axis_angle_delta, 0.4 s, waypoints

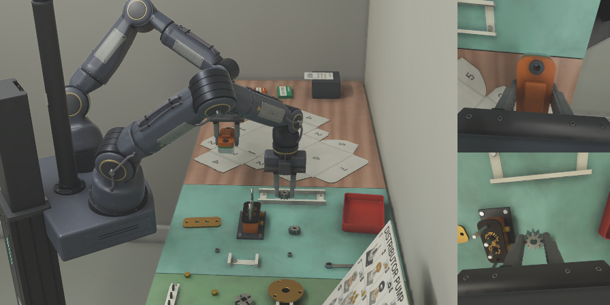R 478 -331 956, -1 1 -100, 82 -57 -1, 31. L 462 -36 998, 0 0 -100, -82 57 0, 48. Base. Camera -436 -1711 1911, 42 79 -45, 87 -49 -3

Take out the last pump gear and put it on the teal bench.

right position: 2.6 -1.4 -7.1; rotation: -0.49 -0.87 0.08 0.6; gripper: 0.1
left position: 0.0 0.0 0.2; gripper: 3.8
base: 0.0 0.0 0.0
